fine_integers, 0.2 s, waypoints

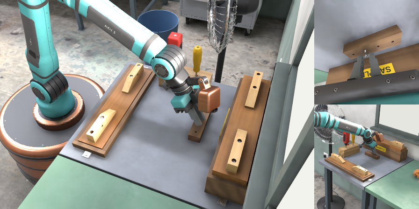R 847 9 54, 51 0 -86, -1 100 0, 15. Camera 1087 -575 800, -39 56 -73, 84 54 -3
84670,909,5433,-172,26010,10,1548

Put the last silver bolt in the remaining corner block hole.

84672,900,5417,-167,26017,9,4
